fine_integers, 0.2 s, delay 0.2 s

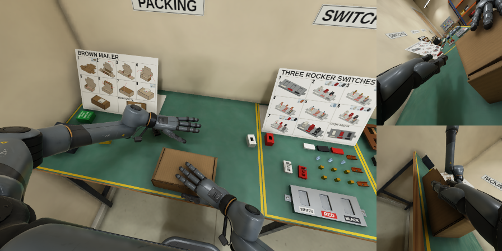R 346 11 839, 42 30 -86, 36 81 46, 47, tips 71 87 86, 34 148 90, 6 153 102, -22 147 93. L 554 133 872, 15 -35 -92, -17 91 -37, 47, tips 71 -87 86, 34 -146 93, 6 -154 101, -22 -148 93. Base. Head 10 52. Camera 124 13 1514, 61 11 -79, 17 -98 0
34612,1147,83929,6518,26566,5763,4680,7086,8706,8605,3396,14756,9033,560,15316,10159,-2223,14737,9342,55433,13342,87156,-3019,29542,-5623,4660,7124,-8673,8646,3374,-14598,9259,560,-15368,10093,-2227,-14761,9280,0,0,0,1747,9067

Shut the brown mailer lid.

34437,1058,84699,6560,26779,5631,4675,7105,8755,8608,3389,14410,9502,560,15841,9427,-2203,14749,9327,53333,20037,92237,-5926,28958,-6284,4696,7124,-8667,8651,3367,-14629,9285,560,-15621,9725,-2203,-14773,9266,-21,0,1,1746,9065
